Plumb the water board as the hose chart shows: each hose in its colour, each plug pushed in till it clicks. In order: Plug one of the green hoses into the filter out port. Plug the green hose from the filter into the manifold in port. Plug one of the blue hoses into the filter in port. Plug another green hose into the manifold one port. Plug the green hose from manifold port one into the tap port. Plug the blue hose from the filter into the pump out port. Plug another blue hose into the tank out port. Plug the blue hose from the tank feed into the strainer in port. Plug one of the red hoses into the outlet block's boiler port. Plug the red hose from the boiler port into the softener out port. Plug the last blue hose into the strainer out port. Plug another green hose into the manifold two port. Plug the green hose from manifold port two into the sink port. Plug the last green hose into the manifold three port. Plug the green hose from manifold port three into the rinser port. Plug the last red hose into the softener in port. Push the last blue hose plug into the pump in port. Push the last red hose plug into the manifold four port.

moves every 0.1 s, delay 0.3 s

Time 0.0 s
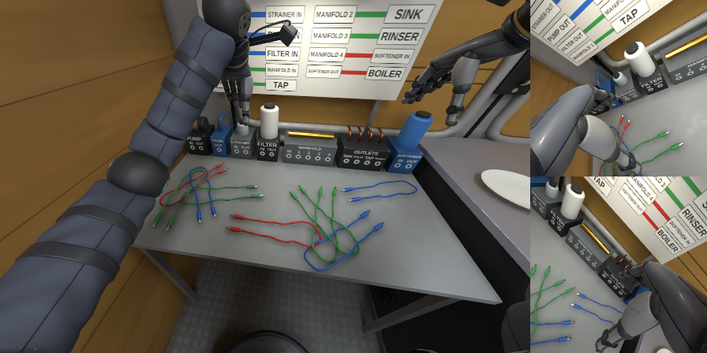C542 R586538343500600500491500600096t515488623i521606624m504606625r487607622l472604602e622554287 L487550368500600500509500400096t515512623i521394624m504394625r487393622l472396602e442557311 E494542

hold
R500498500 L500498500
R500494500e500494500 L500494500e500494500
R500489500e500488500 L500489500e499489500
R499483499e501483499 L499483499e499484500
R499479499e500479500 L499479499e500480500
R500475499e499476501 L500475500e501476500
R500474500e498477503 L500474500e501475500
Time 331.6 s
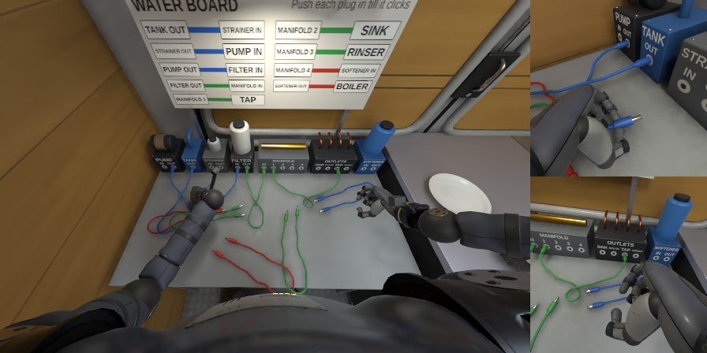C555 R577637316453587514528500596014t517526606i517567607m506544574r490540566l479539560e637542247 L435672353508587549599500483003t518467606i519442608m506455563r490458557l478459552e424630250 E494554

L505494513494488490500t501492496i502509495e511494526
L505509523495491492500t501494497i502508496e504489533
L502515529497496496500i501508496e497485534
L499516528498499499500e501487528
L499512523t501492496i501509495e506490521
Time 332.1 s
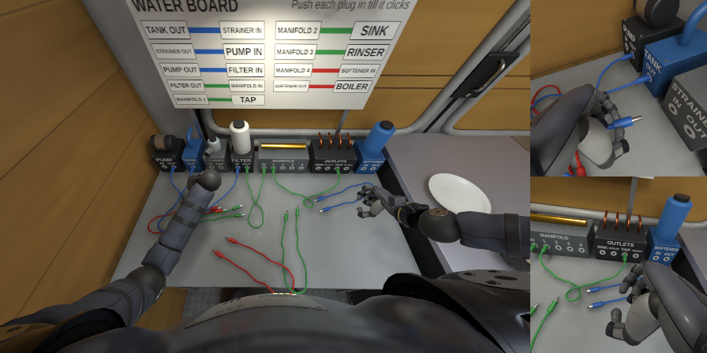C555 R577637316453587514528500596014t517526606i517567607m506544574r490540566l479539560e637542247 L437663358513589544599487497003t517466606i519442608m506455563r490457556l478458551e426627262 E494554

L501506512t501491496i502510494
L501501503t501490495i502512493
Lt501491496i501510494
Lt501495498i501507497m500499499
hold
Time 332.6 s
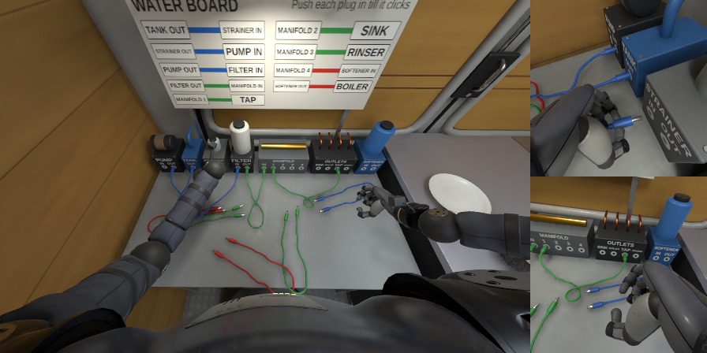C555 R577637316453587514528500596014t517526606i517567607m506544574r490540566l479539560e637542247 L437668368513589543599486498002t517466606i519442608m506455563r490457556l478458551e427623271 E494554

L499500501499499500500
L500501505498496500500
L501501509498493500500
L501500508498495500500
L500500506
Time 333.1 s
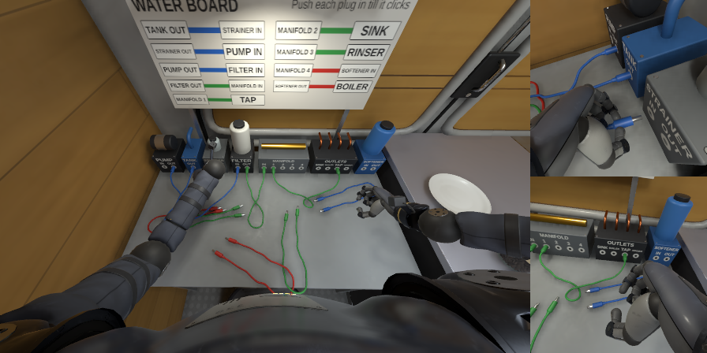C555 R577637316453587514528500596014t517526606i517567607m506544574r490540566l479539560e637542247 L437669368512590542599486500003t518467606i519442609m506454562r490457556l478458551e428623271 E494554

L500500506
L500500506
hold
hold
hold
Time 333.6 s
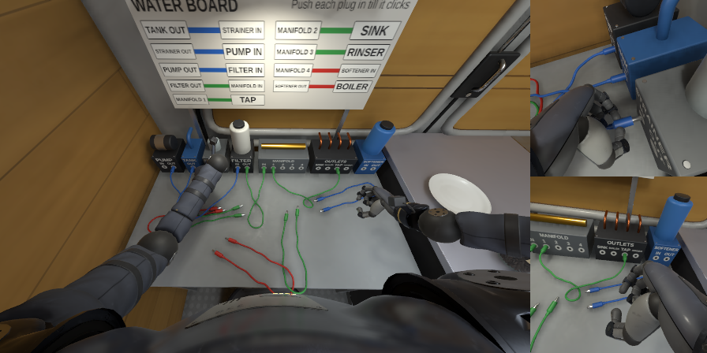C555 R577637316453587514528500596014t517526606i517567607m506544574r490540566l479539560e637542247 L437669372510591541599486506003t518467606i519442609m506454562r490457556l478458551e432620277 E494554

hold
L499500502506499501500t501491496i502510494m500501501
L500501504510498501500t501490495i502512493
L500500507507499500500t502489495
L501499509t502491496i501510495
L500499506t501497499i501504499
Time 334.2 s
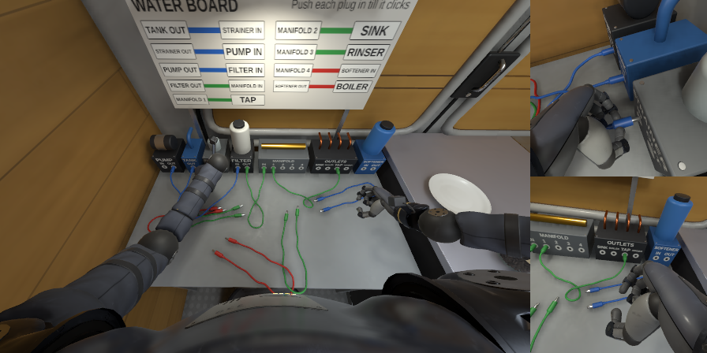C555 R577637316453587514528500596014t517526606i517567607m506544574r490540566l479539560e637542247 L437669373509589544599487506003t518466606i519442608m506455562r490457556l478458551e432620277 E494554

L500499500t500501500i500499500
L500499493501504500500t500503501i500498500
R500500500 L500500487501508500500
L499500489t500501499
Lt500499499i500499499
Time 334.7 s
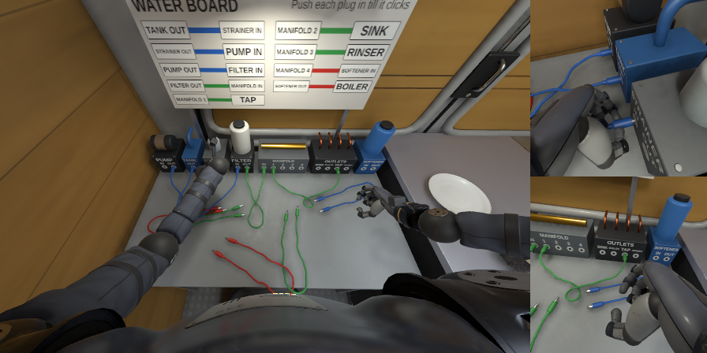C555 R577637316453587514528500596014t517526606i517567607m506544574r490540566l479539560e637542247 L437669375509586550599486506004t517467606i519441609m506455563r490457556l478458551e432620276 E494554

Lm500501505r500503503l500501501
L501501500t501496500i500505499m500501511r500503510l501503509
Lt501495500i500505500
Lt500496500i500505500
Lt500497500r500499502
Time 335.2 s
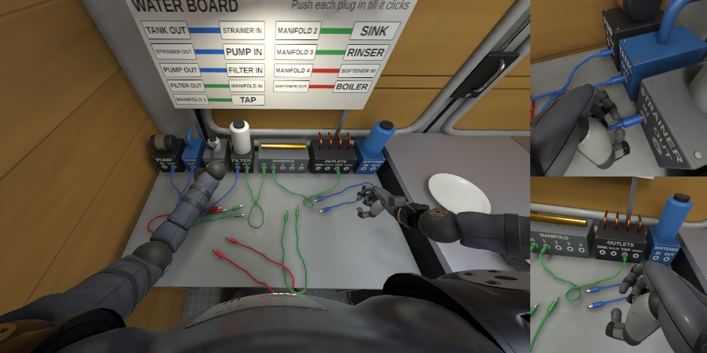C555 R577637316453587514528500596014t517526606i517567607m506544574r490540566l479539560e637542247 L437669371512586550599486499005t517468606i519439608m506456566r490459558l478459552e428623271 E494554

Lt500499498i500504498
Lt501489493i502513492m500500498r500499498l500499498
Lt503480487i505520486m500500497r500500497l501500497
L500499501i504520485m500500497r500500497l501500497
L501498502501501500500t502480487i503520485m500500497r500500497l501500497
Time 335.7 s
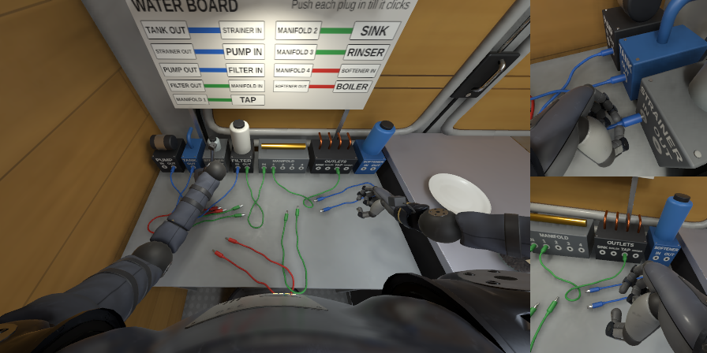C555 R577637316453587514528500596014t517526606i517567607m506544574r490540566l479539560e637542247 L437669371512586550599486499000t518464606i519445608m506457574r490460566l479461560e429623271 E494554

Lt503482489i504518487m500500497r500500497
L500499503t503480487i505520485m500500497r500500497l500500498
L501499506t503479486i505521484m500500497r500500497l500500498
L501497511m500500497l500500498
L501496514m500500497r500499497l500499498
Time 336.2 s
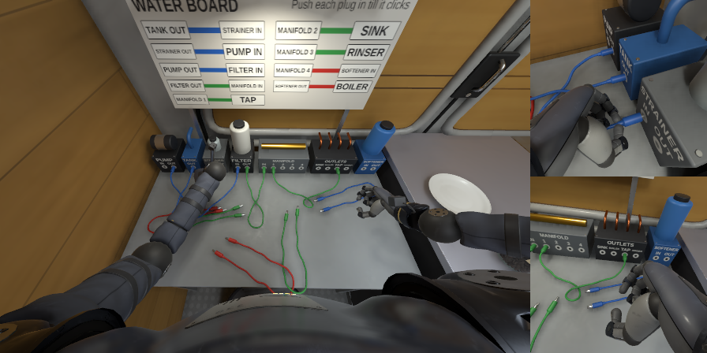C555 R577637316453587514528500596014t517526606i517567607m506544574r490540566l479539560e637542247 L437669371513586550599486498000t518463605i519446608m507456569r490460561l479461555e428623271 E494554

L501497516m500500497
L501496514
R500501502 L501496513t504479486i505522484m500499498r499499499l500499499
L501497506
L500498499e493502495
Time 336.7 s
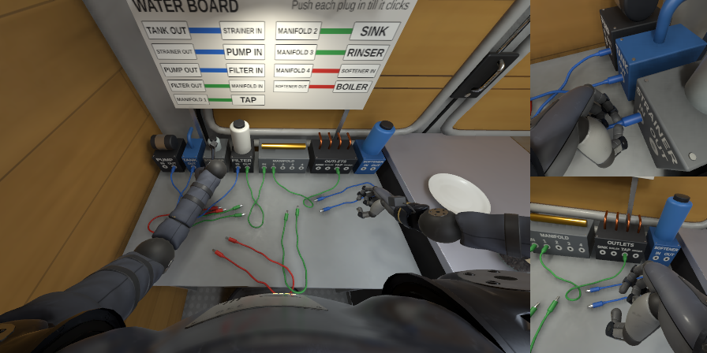C554 R577637317453587514528499596014t517526606i517567607m506544574r490540566l479539560e637542248 L437669374512586549599487499000t517462605i519445608m507456564r490459557l479460552e430622274 E494554

L500499497t503478485r500498499l500499499
hold
L500498498t503480487i505521485
R500500499 Lt503478485i505523483
Lt504478484
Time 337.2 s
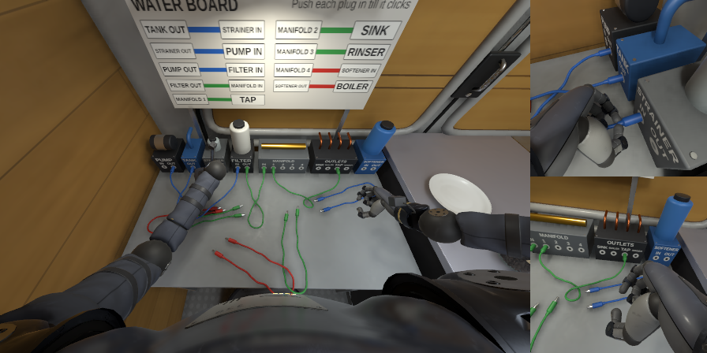C555 R577637316453587514528500596014t517526606i517567607m506544574r490540566l479539560e637541246 L437669371513586550599486498000t517462606i519446608m507455562r490458556l478459551e428622271 E494554

Lt504478484
Lt503484490i504515488m500500503r500501502l500501501
Lt501498497i501501496m500501506r500501504l501502506
Lt500508501i499490499m500501510r500504507
Lt500510501i499488500r500502507l501502506
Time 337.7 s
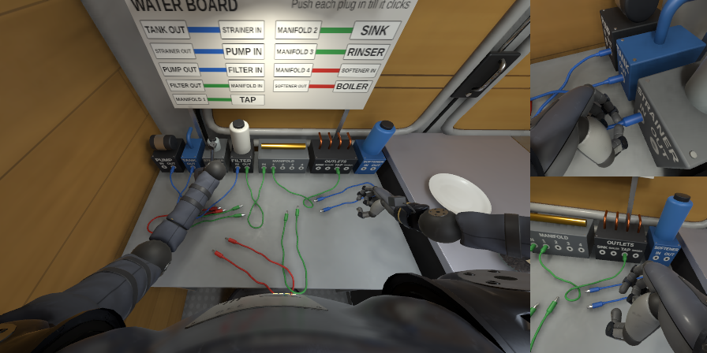C555 R577637316453587514528500596014t517526606i517567607m506544574r490540566l479539560e637542246 L437669372513586550599486498000t517462606i519446609m507455562r490457556l478458551e428622271 E494554

Lt499510501i498489500m500500506r500501505l500501504
Lt499504500i499496500r500499503l500500502
Lt500500499r500500502l500500501
Lt500499500i500501500
hold
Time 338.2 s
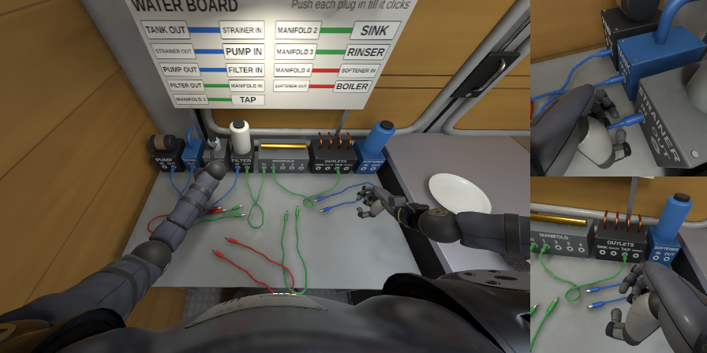C555 R577637316453587514528500596014t517526606i517567607m506544574r490540566l479539560e637542247 L437668372513586550599486498011t518472607i518434608m507457573r490460564l479461558e428623272 E494554

L500498498
L499491489
L497484479
L496479470
L496475467t500501500i500499500
